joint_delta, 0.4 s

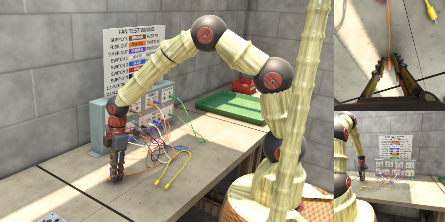R joints -18 17 34 87 4 40 -55, 588 190 24, 2 5 -100, -94 34 0, 26. Torso joints 129. Base. Camera -177 928 681, 55 -76 -35, -80 -60 4

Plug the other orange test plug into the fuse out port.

R500504503499501492500500
